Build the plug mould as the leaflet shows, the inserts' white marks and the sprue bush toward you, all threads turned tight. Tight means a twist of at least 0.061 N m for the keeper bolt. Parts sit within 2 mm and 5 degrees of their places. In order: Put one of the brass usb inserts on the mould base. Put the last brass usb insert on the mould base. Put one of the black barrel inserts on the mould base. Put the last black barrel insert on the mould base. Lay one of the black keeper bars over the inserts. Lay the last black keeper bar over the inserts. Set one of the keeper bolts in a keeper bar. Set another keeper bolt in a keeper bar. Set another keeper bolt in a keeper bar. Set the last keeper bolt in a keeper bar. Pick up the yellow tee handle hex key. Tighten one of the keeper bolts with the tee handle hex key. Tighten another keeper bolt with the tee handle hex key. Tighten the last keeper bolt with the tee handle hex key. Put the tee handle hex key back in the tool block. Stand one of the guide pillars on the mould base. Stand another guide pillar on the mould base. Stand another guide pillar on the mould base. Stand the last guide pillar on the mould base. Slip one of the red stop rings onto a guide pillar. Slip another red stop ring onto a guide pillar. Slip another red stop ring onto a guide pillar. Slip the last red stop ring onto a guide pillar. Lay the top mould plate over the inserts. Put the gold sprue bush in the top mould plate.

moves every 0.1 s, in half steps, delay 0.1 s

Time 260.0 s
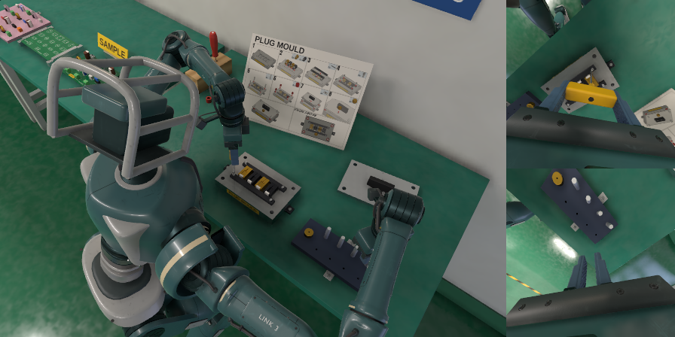C552 R568690337500600500593500536016e534660275 L488695421502600500473501596075e445649483

L498500504500396502500
L498500504498396502500e489472493
L496500502498396500500
L494500501498394502500
L496500500498396502500e487470489
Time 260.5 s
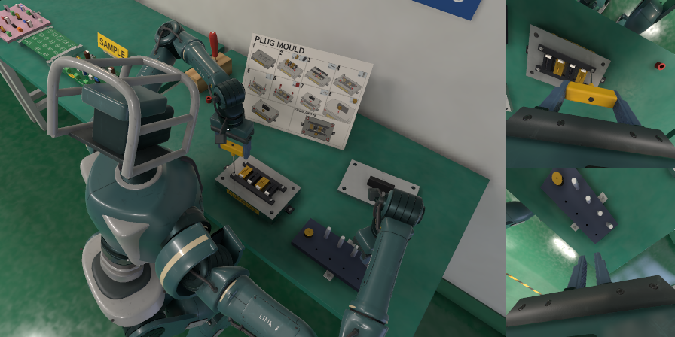C552 R568690337500600500593500536016e534660275 L487695422500600502404500528075e443641481

L496500500500396502500
L496500500500394500500
L496500498500396500500e487470489
L496500498500396502500
L498500496498394502500e485468485
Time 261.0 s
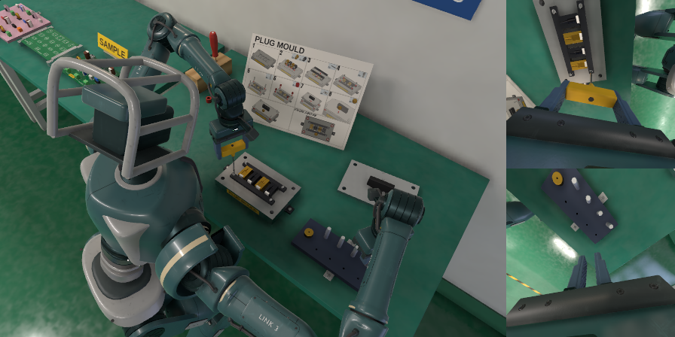C552 R568690337500600500593500536016e534660275 L486695422497600501425499434075e439633477

L498502496498394500500
L498500498500396500500
L498500496500396502500
L500500496500394502500e484464476
L500500496500394500500
